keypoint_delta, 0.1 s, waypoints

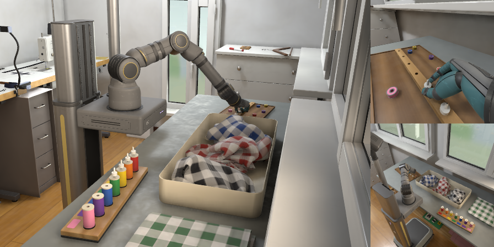R 286 548 1817, -6 76 64, 100 0 10, 7, tips 13 25 105, 13 53 106, 6 37 62. Base. Camera 580, 1 32 95, 100 -2 0

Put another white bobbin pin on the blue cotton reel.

R499501501507501500492501499t499505500i500499500m500500500 B500499500
